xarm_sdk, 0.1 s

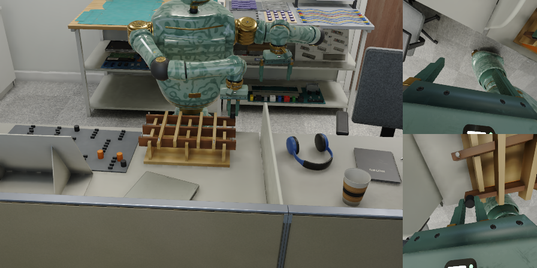R 440 128 131, 0 1 -100, -18 -98 -1, 21. L 334 327 233, 0 0 -100, 0 -100 0, 110. Base. Camera 2011 -215 1007, -84 11 -52, 13 99 1
right.set_servo_cartesian([439.5, 128.1, 130.8, -179.7, 0.1, -10.2])
right.set_gripper_position(161)
left.set_servo_cartesian([333.6, 326.7, 233.3, 180.0, 0.1, 0.1])
left.set_gripper_position(850)
base.move(0.0, 0.0, 0.0)

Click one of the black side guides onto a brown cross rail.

right.set_servo_cartesian([438.6, 128.1, 135.6, -180.0, 0.1, -10.2])
right.set_gripper_position(3)
left.set_servo_cartesian([333.3, 326.8, 233.6, 180.0, 0.0, 0.1])
base.move(0.0, 0.2, 0.0)
